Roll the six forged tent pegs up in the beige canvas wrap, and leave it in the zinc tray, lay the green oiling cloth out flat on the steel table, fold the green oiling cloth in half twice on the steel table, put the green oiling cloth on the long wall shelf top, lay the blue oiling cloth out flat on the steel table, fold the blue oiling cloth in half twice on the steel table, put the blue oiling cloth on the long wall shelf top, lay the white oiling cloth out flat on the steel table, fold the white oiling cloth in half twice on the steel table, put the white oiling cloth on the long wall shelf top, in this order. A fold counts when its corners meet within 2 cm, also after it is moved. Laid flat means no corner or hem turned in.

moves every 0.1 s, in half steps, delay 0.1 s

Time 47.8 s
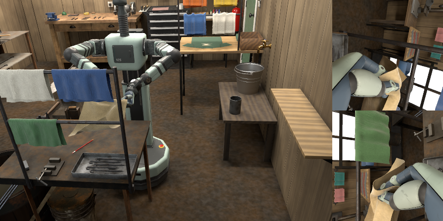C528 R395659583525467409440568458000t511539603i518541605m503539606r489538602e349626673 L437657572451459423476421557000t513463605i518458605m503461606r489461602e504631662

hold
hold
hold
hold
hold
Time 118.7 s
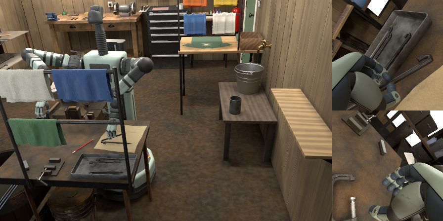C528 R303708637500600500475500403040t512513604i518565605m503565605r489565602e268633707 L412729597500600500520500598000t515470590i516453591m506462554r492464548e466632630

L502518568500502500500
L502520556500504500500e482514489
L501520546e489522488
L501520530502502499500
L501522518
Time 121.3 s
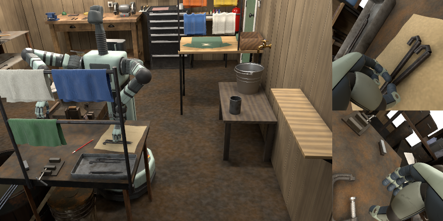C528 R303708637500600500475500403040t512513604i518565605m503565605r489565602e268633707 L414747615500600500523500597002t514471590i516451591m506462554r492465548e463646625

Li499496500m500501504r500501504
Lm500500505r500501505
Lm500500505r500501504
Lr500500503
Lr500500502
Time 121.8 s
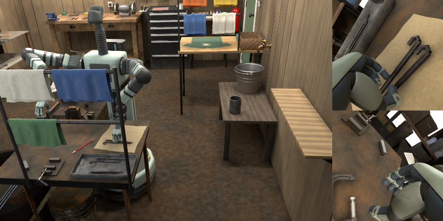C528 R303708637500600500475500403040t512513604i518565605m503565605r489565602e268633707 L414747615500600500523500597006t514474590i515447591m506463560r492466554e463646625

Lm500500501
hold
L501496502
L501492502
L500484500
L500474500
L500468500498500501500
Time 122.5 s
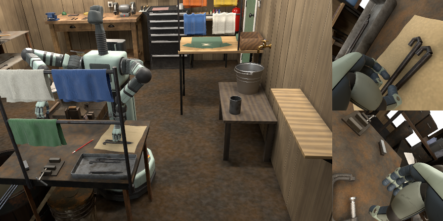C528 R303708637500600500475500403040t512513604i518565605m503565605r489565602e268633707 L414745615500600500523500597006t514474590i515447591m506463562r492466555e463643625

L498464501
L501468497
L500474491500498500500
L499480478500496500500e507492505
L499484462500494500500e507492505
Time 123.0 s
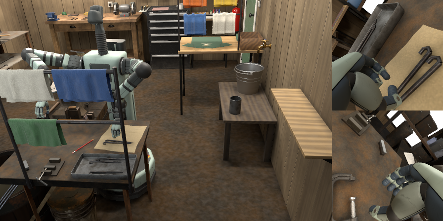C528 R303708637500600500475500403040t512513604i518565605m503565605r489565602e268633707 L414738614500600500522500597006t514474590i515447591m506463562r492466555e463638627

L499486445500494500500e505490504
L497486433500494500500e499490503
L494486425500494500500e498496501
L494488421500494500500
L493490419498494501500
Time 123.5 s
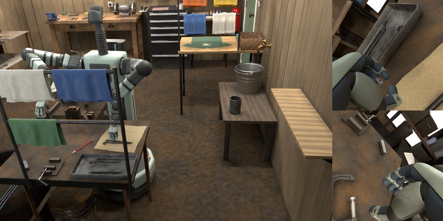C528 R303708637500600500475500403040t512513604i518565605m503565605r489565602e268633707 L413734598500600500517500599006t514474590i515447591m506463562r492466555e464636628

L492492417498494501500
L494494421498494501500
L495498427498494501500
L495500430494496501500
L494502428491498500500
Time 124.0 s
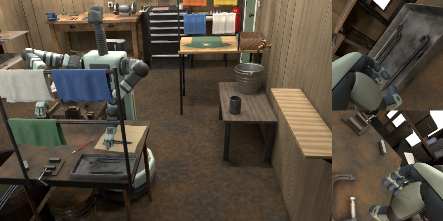C528 R303708637500600500475500403040t512513604i518565605m503565605r489565602e268633707 L410733576499600499511501599006t514474590i515447591m506463562r492466555e459637626

L494504425489498501500
L493506423487498501500
L494508428487498501500e470538487
L493510435489498501500
L495512447489498501500
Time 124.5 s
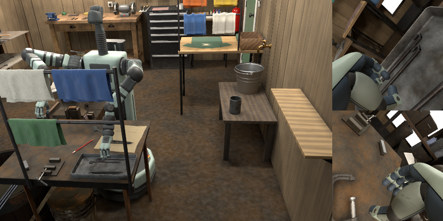C528 R303708637500600500475500403040t512513604i518565605m503565605r489565602e268633707 L408734556499599490510510599006t514474590i515447591m506463562r492466555e451644622

L497512463489498501500
L500514475491498500500
L500514484
L501518490
L499522494
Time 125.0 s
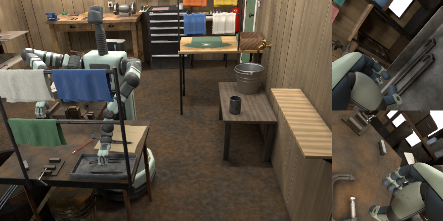C528 R303708637500600500475500403040t512513604i518565605m503565605r489565602e268633707 L407739545499598483508517598006t514474590i515447591m506463562r492466555e445652621

L500522496
L502520499
L502516499
L501512502
L501504502
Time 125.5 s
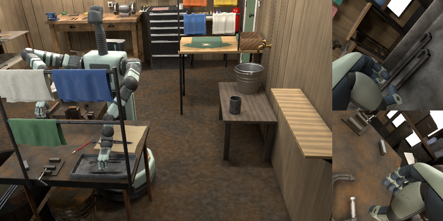C528 R303708637500600500475500403040t512513604i518565605m503565605r489565602e268633707 L407744544499598483508517598006t514474590i515447591m506463562r492466555e443657621

L501500502
hold
hold
L501500502
L501504502
L501508502
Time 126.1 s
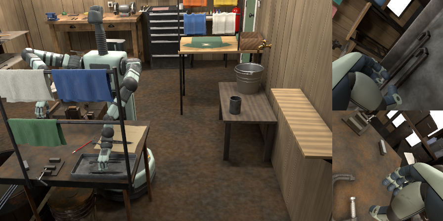C528 R303708637500600500475500403040t512513604i518565605m503565605r489565602e268633707 L407745544498598483508517598006t514474590i515447591m506463562r492466555e443657621

L503510501
L503510501
L501510502
L501508506503500501500
L503504510504500500500
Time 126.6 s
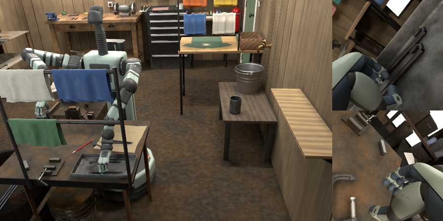C528 R303708637500600500475500403040t512513604i518565605m503565605r489565602e268633707 L407748544498599483508517598006t514474590i515447591m506463562r492466555e442660621

L503500514507500501500
L504498519509500500500
L504500519513500499500
L503500517515502498500
L501500513513502499500
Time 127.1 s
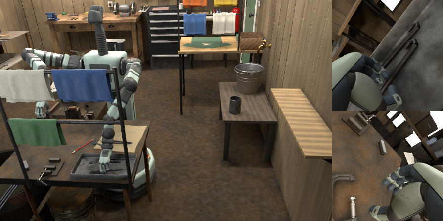C528 R303708637500600500475500403040t512513604i518565605m503565605r489565602e268633707 L407749547499600492508508599006t514474590i515447591m506463562r492466555e442658621

L501502511511502499500
L502502508507502501500
L503500505504500500500
hold
L501500502
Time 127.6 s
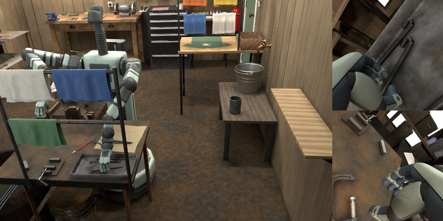C528 R303708637500600500475500403040t512513604i518565605m503565605r489565602e268633707 L407749549500600499509501600006t514474590i515447591m506463562r492466555e442658621

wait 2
Lt500497500i500503500
Lt500496500i500504500
Li500504500
Lt500497500i500504500
Lt500502500i500500501
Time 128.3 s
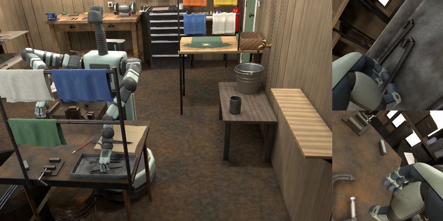C528 R303708637500600500475500403040t512513604i518565605m503565605r489565602e268633707 L407749549500600499509501600001t514471590i515451591m506463562r492466555e441658621

Lt500499499i500502499m500500499r500500499
Lt501498498m500500497r500500497
Lt501496498i501504498
Lm500500497r500500498
Lt500497499m500500497r500500498
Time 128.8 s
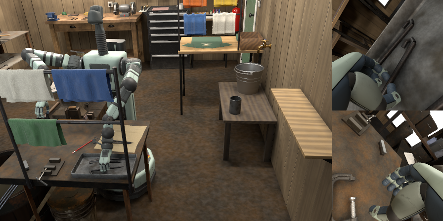C528 R303708637500600500475500403040t512513604i518565605m503565605r489565602e268633707 L407749549500600499509501600000t515470590i516452591m506463559r492466553e441658621

Lr500500498
Li500502499m500500497r500500498
Lr500500498
L501494502
L501486502
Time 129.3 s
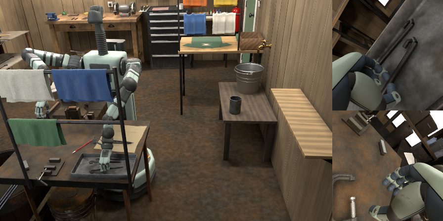C528 R303708637500600500475500403040t512513604i518565605m503565605r489565602e268633707 L407749549500600499509501600000t515470590i516452591m506463555r492466550e442657621

L501480502i500503499r500499499
L502478503t500497499m500499499
L503478501
L503478501t500496499r500499499
L501480502
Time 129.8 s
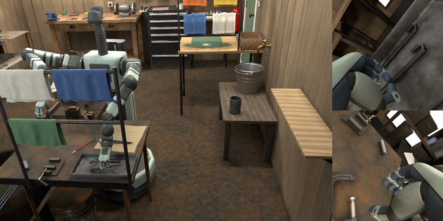C528 R303708637500600500475500403040t512513604i518565605m503565605r489565602e268633707 L407745549500600499509501600000t514470590i515453591m506462554r492465549e443654621

L501480502i501503499
L501480502
L501478502
L501478502
L502480503t501496498i500504498
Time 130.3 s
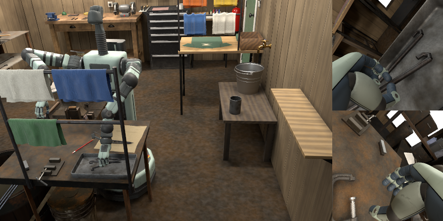C528 R303708637500600500475500403040t512513604i518565605m503565605r489565602e268633707 L407740549500600499509501600000t514470590i516452592m506462554r492464548e444650621

L502480503
L501478502
L501480502
L503480501
L503478501e505494502
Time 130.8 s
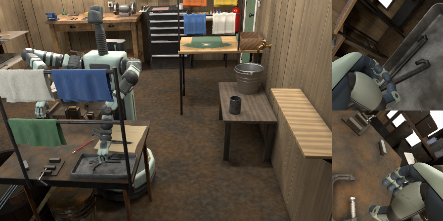C528 R303708637500600500475500403040t512513604i518565605m503565605r489565602e268633707 L407735550500600499509501600000t515470590i515452592m506462554r492464548e445646621

L502480503e507498501
L502480503e503494501
L501480502
L500482500
hold
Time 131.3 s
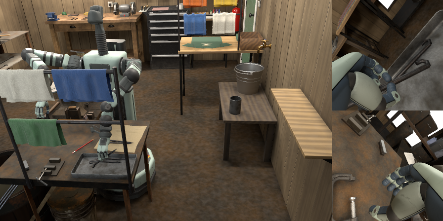C528 R303708637500600500475500403040t512513604i518565605m503565605r489565602e268633707 L408730549500600499509501600000t515470590i515452592m506462554r492464548e446644622

hold
hold
L504496507
L502492512
L504486523
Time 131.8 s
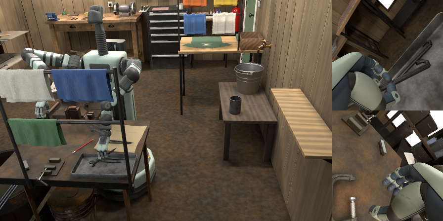C528 R303708637500600500475500403040t512513604i518565605m503565605r489565602e268633707 L408729551500600499509501600000t515470590i515452592m506462554r492464548e447643622

L505484534
L508488546503504501500
L507494553503506501500
L508496562500506500500
L508496567500506500500
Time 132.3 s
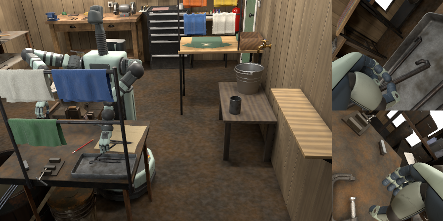C528 R303708637500600500475500403040t512513604i518565605m503565605r489565602e268633707 L409727561500600500512500599000t515470590i515452592m506462554r492464548e453638624

L508496567500506500500
L507498569502506499500
L507498569502506499500e529494511
L508498567500506500500
L505502570501506502500
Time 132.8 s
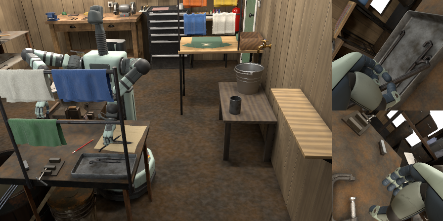C528 R303708637500600500475500403040t512513604i518565605m503565605r489565602e268633707 L411726579500600500518500598000t515470590i515452592m506462554r492464548e462633628

L504506576500504500500
L502510581500504500500
L501512582500504500500
L501514580500504500500
L498516574500506500500
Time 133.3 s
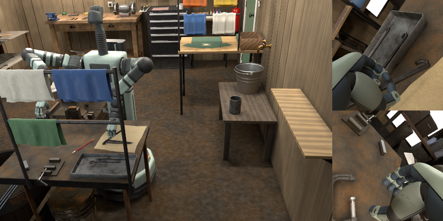C528 R303708637500600500475500403040t512513604i518565605m503565605r489565602e268633707 L412729599500600500522500598000t515470590i515452592m506462554r492464548e466632630

L498520565
L499520556502504499500e487518489
L499520539502504499500e494522490
L500522525500504500500e498522492
L501524513e498524492
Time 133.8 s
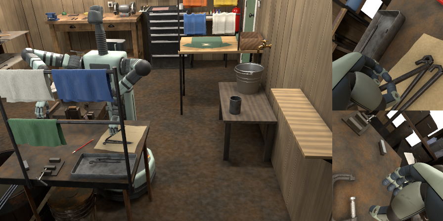C528 R303708637500600500475500403040t512513604i518565605m503565605r489565602e268633707 L411735614500600500526500597000t515470590i515452592m506462554r492464548e463636627

L501526506e499522494
L501524502
L501524502
L503520501
L503518501
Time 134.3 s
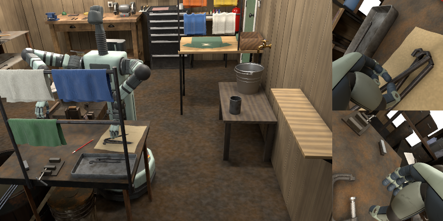C528 R303708637500600500475500403040t512513604i518565605m503565605r489565602e268633707 L411742615500600500526499597000t515470590i515452592m506462554r492464548e462642625

L504516500
L505516502
L505512502t501497499i501505497
L505508502
L504504500
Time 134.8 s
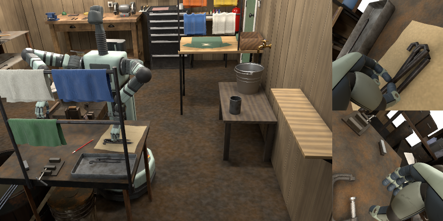C528 R303708637500600500475500403040t512513604i518565605m503565605r489565602e268633707 L412746614500600500526500597000t515470591i515453592m506462554r492464548e463645625

L503502501
hold
hold
hold
Lt500498499i501502499
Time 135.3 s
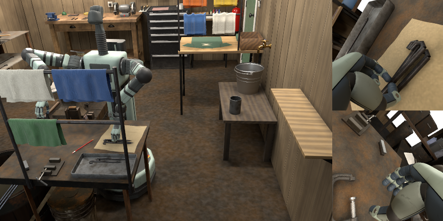C528 R303708637500600500475500403040t512513604i518565605m503565605r489565602e268633707 L413746614500600500526500597000t515470591i516453591m506462554r492464548e464645625

Lt499500500i500500501
Lt500501500i500499500
hold
Lt500504500i499495500m500501503r500501503
Li499495500m500501506r500501504
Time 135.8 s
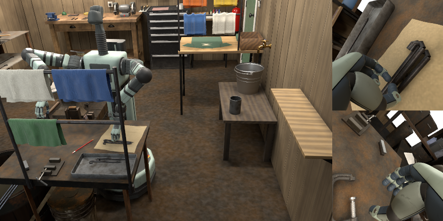C528 R303708637500600500475500403040t512513604i518565605m503565605r489565602e268633707 L413746614500600500526500597002t515472591i516451591m506463554r492465548e464645625

Lm500501506r500501505
Lm500500505r500501504
Lr500501503
Lr500500502
hold
Lm499500501
hold
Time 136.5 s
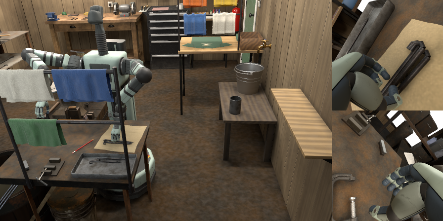C528 R303708637500600500475500403040t512513604i518565605m503565605r489565602e268633707 L413746614500600500526500597007t515474591i515447591m505463562r492466555e464645625

L501496502
L501492502
L501482502
L501470502
L500462500
L502460499
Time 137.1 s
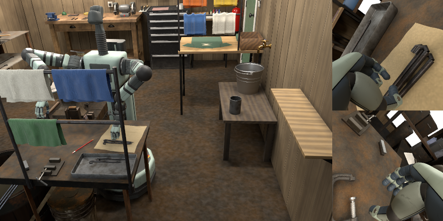C528 R303708637500600500475500403040t512513604i518565605m503565605r489565602e268633707 L413741614500600500526500597007t515474591i515447591m505463562r492466555e464640626

L501466497t500502499i500497500
L498474492498496501500
L495480482498494501500t499503500i499497500
L493484472500494500500t499503500i499497500
L490484462500494500500t499503500i499497500
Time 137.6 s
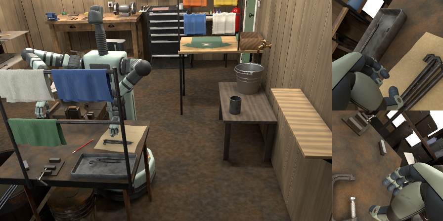C528 R303708637500600500475500403040t512513604i518565605m503565605r489565602e268633707 L412734611500600500523500597011t514477590i514444592m505463562r492466555e463635627

L490486453500494500500t500504500i500496500e497498499
L488488447500494500500
L488490442500494500500t499505500i499495500
L488490438500494500500t499503500i499498500
L488490433500494500500t499505500i499495500
